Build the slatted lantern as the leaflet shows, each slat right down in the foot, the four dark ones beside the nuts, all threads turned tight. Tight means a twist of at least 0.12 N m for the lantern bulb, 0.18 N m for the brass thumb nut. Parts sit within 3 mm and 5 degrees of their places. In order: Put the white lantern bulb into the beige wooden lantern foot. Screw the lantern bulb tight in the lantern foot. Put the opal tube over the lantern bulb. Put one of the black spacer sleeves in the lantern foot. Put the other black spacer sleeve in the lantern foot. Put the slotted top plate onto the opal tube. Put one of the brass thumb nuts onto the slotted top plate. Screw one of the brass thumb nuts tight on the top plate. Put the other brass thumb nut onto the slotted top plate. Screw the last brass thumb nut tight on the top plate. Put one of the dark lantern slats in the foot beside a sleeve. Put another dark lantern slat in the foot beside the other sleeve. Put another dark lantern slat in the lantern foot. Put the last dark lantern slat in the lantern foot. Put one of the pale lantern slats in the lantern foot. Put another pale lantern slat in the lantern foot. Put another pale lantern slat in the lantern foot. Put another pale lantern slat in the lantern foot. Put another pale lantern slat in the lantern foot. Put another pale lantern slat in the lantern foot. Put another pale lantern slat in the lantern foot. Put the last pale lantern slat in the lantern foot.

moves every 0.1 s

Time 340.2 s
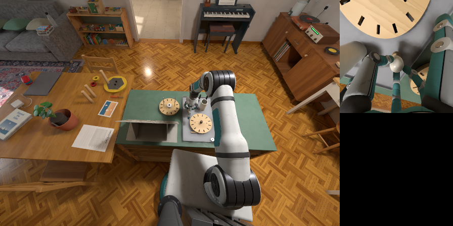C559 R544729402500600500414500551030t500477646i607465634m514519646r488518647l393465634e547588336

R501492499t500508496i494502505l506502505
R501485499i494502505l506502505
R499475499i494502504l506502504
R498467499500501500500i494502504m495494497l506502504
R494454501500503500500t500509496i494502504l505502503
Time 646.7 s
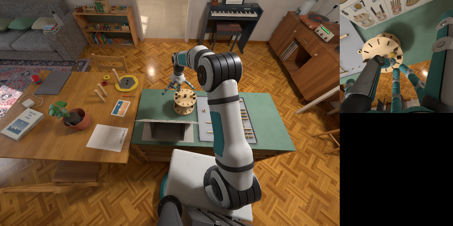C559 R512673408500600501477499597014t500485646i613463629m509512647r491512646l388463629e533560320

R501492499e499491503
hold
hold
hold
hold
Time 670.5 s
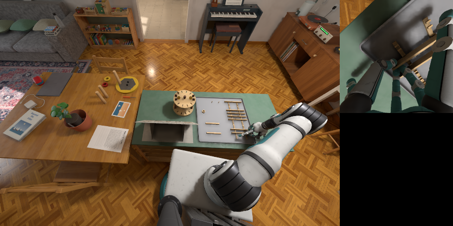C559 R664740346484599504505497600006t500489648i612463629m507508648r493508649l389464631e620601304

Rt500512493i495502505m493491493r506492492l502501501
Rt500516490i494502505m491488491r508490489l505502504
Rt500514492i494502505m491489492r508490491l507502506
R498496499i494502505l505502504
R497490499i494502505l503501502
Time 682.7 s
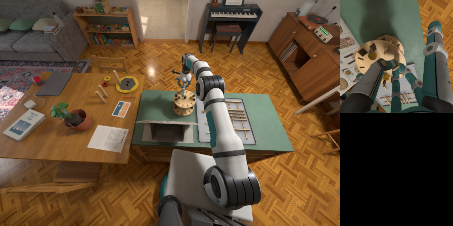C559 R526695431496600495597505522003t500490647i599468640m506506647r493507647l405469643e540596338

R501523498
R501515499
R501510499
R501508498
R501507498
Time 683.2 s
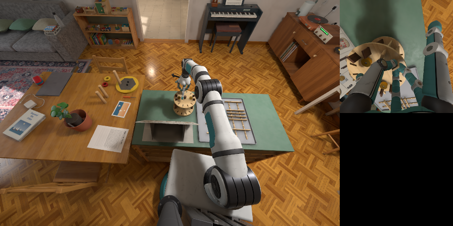C559 R526703431495600496597505522003t500490647i599468640m506506647r493507647l405469643e540602339

R501506499
R501503499
hold
hold
R501500499500501500500t500509495m499493497r501495498l498499499
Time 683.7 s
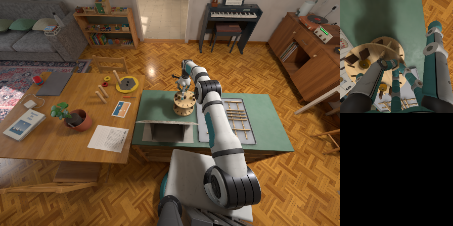C559 R526704431495600496597505522003t500490647i599468640m506506647r493507647l405469643e540604339

Rt500501500m500499500r500499500l499500500
Rt500499500m501500500r500501500
R501499498500499500500m501501500r499501500
Rt500500499
R501496498t500500499i501500499m501501499r499501499l498499499
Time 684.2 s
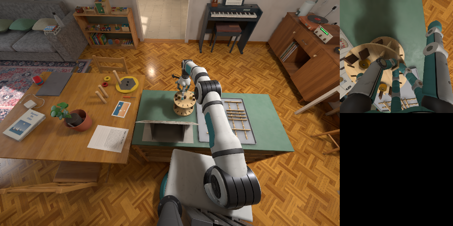C559 R527704431496600495597505522008t500488648i599468640m507508647r492509647l406470644e540604339

R501490498t500496499i503499498m503505499r498503499l495498496
R504482497t500496499i508497494m503506499l490496493
R514475492501497501500t500497499i508497494m502505500r500503500l487496491
R525470486501493501500t500500499i505498496m501502500l487496490
R539475477501490501500t500501500i507498493l491497492
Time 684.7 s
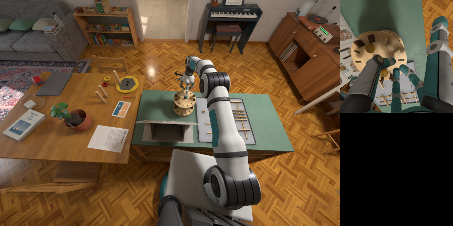C559 R534693427495600496596506529015t500484646i606466636m509513646r491512646l393465634e543591337

R550485471501487502500i507498494m499499500l494498494
R557493468501486502500
R559497468501485501500l496499496
R560499467502485501500l496499496
R560499467502485502500l494498494
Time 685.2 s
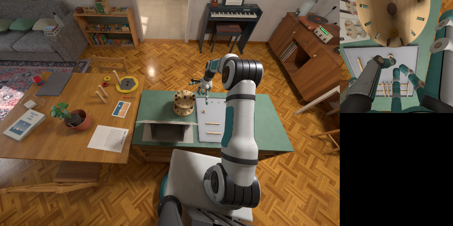C559 R565691410492600498584507554014t500485647i613464630m509512646r491512647l392465633e558571329

R560498466502485502500
R560499466502485501500i500500499
R560499467502485501500l496498496
R560499467502485501500
R560499467502484501500i504499496l496499496
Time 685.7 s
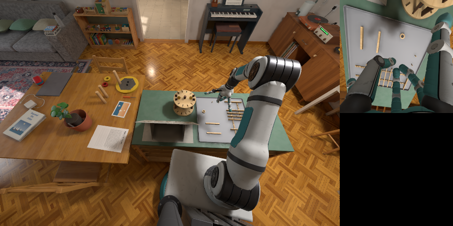C559 R597691393489599500565507575014t500485647i609465633m509512646r491512647l389464631e574563320

R560500467502484501500i504499496l497499497
R559500467502485500500
R558503467502485500500i504498496
R556511468503486501500
R554520470503486501500
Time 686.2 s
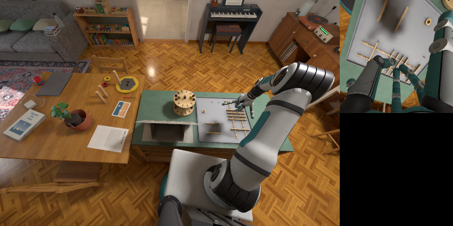C559 R628695376487599502542504591014t500485647i612463630m509512646r491512647l388464630e590564313

R552527472502487500500i501500498
R550533472502487500500
R549536472503487500500
R549537472503487500500
R548537473503488500500i502499498
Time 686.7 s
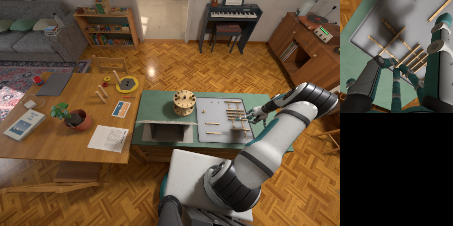C559 R655714361485599503518500598014t500485647i609465633m509512646r491512647l388464630e608580309

R545536475503489500500i502499498
R536534480502491499500
R524531485501493499500i504499496
R512523492501496499500
R503514497
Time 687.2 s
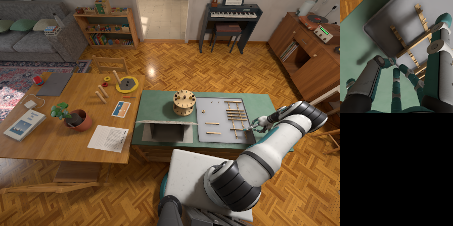C559 R669730353484599504505497600014t500485647i609465633m509512646r491512647l388464630e619599305

R499506499
hold
hold
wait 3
R498499500
R497499501
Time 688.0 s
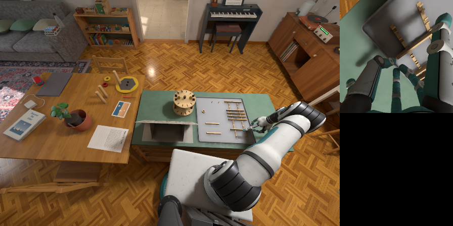C559 R669731353484599504505497600014t500485647i609465633m509512646r491512647l388464630e619601305

hold
hold
hold
R495502499
R492506499
R490510500
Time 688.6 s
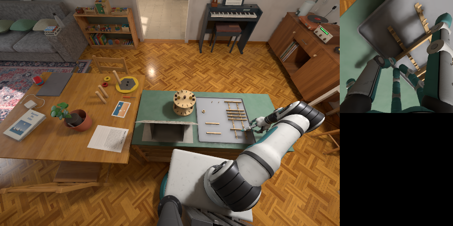C559 R667733353484599504505497600014t500485647i609465633m509512646r491512647l388464630e618601306

R490512500
R492511500
R496509500
R498507500
R499506499
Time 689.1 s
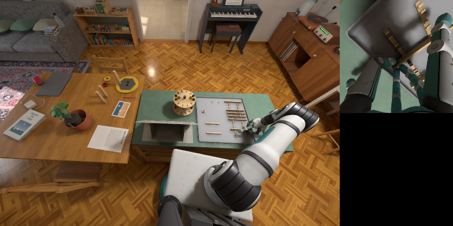C559 R664739354484599504505497600014t500485647i609465633m509512646r491512647l388464630e618604307

R499503499
R499502499
hold
hold
hold
Rt500504500m498498500r502497500l499500499
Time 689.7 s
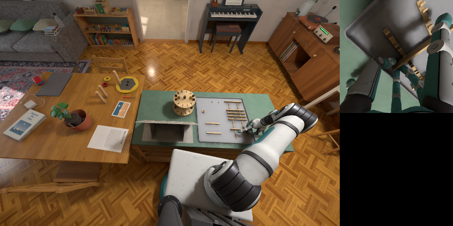C559 R664740354484599504505497600014t500485647i609465633m509512646r491512647l388464630e618605307

Rt500505500m497496500r503496500
Rt500505500r503496500
Rt500505500m497496500r503496500
Rt500501500m497495500r504495500
Rt500504498m498497498r503497498
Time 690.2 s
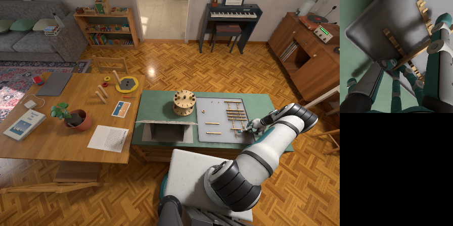C559 R664740354484599504505497600006t500489648i609465633m507508648r493508649l389464631e618605307

Rt500509494i501499499m495494494r505493494l501500500
Rt500514491i498501502m493491492r508491491l504501503
R499496500i495501504l506502505
R498490500t500513492i494502505m492490493r508490493l505502504
R493484503500500499500i494502505r507490493l503501502
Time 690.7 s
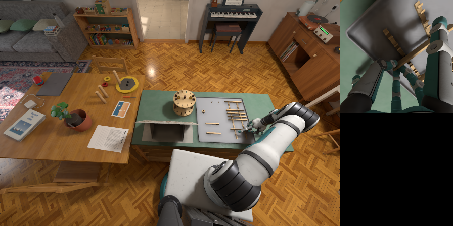C559 R664738354484599504505497600004t500491646i604466637m506508646r494508647l399467639e618604307

R486481510
R474480520500499498500i497501502l500500499
R463481530499499498500
R455482537499499497500
R452484541499499497500i497501502l497499498
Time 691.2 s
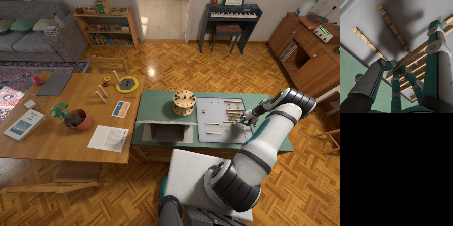C559 R647728369489599503504497600004t500491646i600467640m506508646r494508647l404469643e608592314

R451484542499500497500
R451484541499500497500
R451484541500499497500
R451484542500499497500
R452483542499499497500
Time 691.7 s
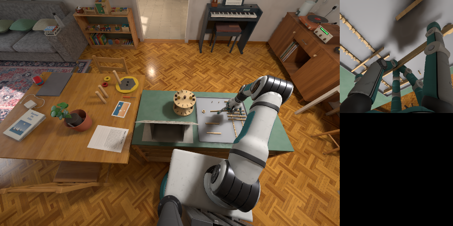C559 R621720392495600501503499600004t500491646i597468642m506508646r494508647l403469642e591587325

R452484542499500497500
R452486539500500498500
R451487534500499498500
R453486525500499498500
R456485514
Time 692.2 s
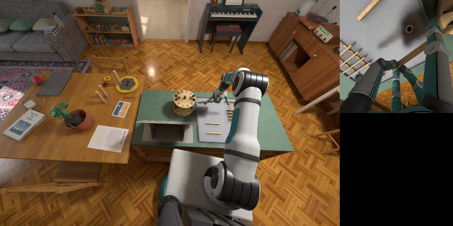C559 R595713410500600500502500600004t500491646i597468642m506508646r494508647l403469642e574587332

R465478506i499500500m493491493r508491493
R476466501
R483456500
R484451499t500513492i497501502r507491494
R480452499i496502502
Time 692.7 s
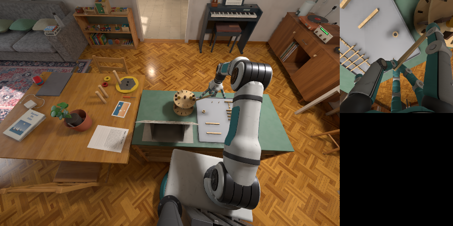C559 R582692411500600501502499600003t500491646i595469643m506508646r494508647l403468642e566574329

R473455499
R466462499
R461469500i497501501
R460478500
R461484499
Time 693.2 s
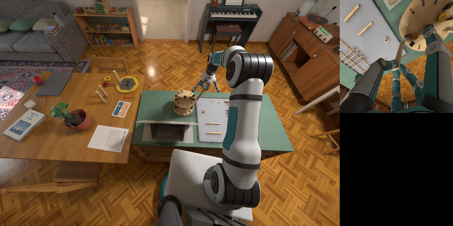C559 R563676412500600500502500600003t500491646i590471645m506508646r494508647l403468642e557562323

R467488499
R475491499
R487489499500499500500
R500483499500497501500
R506476500500492501500
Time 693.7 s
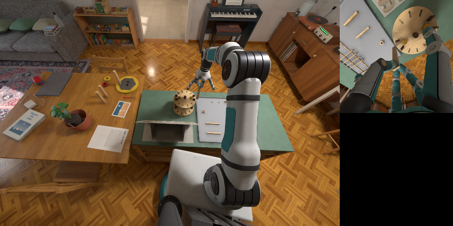C559 R555669412500600500498500600003t500491646i590471645m506508646r494508647l403468642e552559321

R505470502500486501500
R498471506500478500500
R490480511500471500500
R483490515500466500500
R480496518500464500500
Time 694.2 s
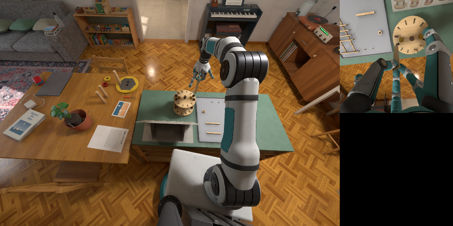C559 R549658418500600500450500587003t500491646i590471645m506508646r494508647l403468642e550559322

R479499519500464500500
R479500519500464500500
R480501518500465500500
R483504515501467500500
R487508511501474501500
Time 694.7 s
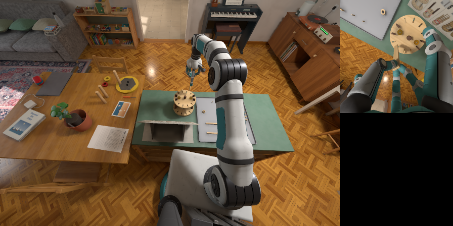C559 R539660428500600500408500539003t500491646i590471645m506508646r494508647l403468642e546571329

R493510506501483501500
R497510502500490500500
R499506500
hold
hold
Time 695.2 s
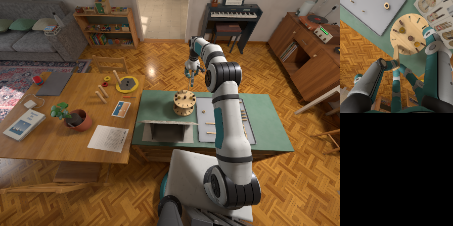C559 R537664430500600499404500527003t500491646i590471645m506508646r494508647l403468642e544575331

R501499498501500500500t500514491m493491494
hold
hold
hold
R500500499
R499501500
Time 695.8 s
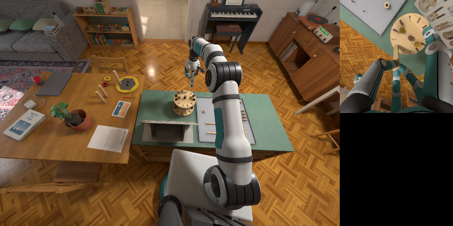C559 R537664430500600500404500527004t500491646i590471645m506508647r494508647l403468642e544575331

R498502500
R498503500
R498503500
R498503500
R498503500
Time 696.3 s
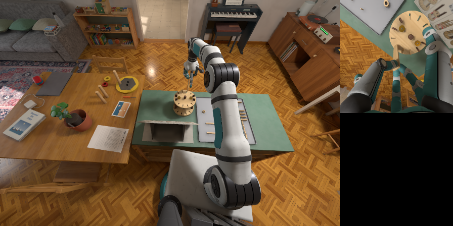C559 R535666431500600500404500527004t500491646i590471645m506508647r494508647l403468642e544577332

R499503500
R500504499
R500504498
R501504498
R501505498
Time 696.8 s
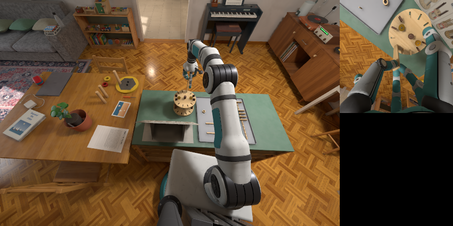C559 R535669431500600500404500527004t500491646i590471645m506508647r494508647l403468642e543579333

R501505498
R501504499
R501504499
R501503498
R501501498
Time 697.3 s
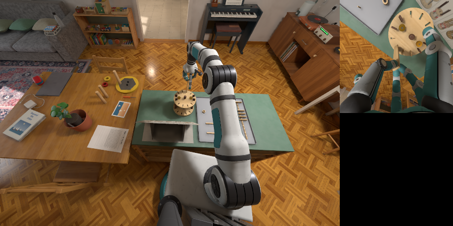C559 R535672431500600500404500527004t500491646i590471645m506508647r494508647l403468642e543580333

R501500498
hold
hold
hold
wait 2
R503498498
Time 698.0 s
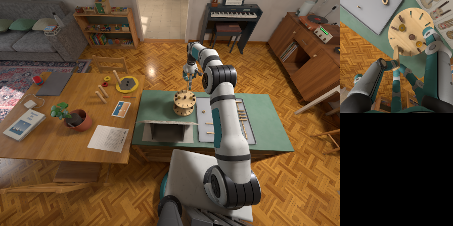C559 R535673431500600500404500527004t500491646i590471645m506508647r494508647l403468642e543580333

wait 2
R501499498
hold
R501500498
R501507498501500501500
R502517497502500502500
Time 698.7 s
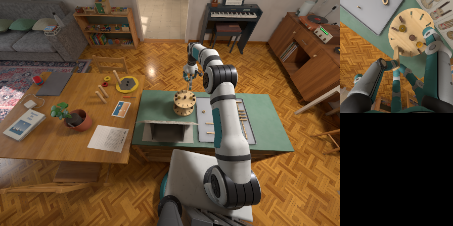C559 R535674431499600501404499527004t500491646i590471645m506508647r494508647l403468642e544580333

R502528497
R501535497
R500538498r506491494
R501537499
R501531498
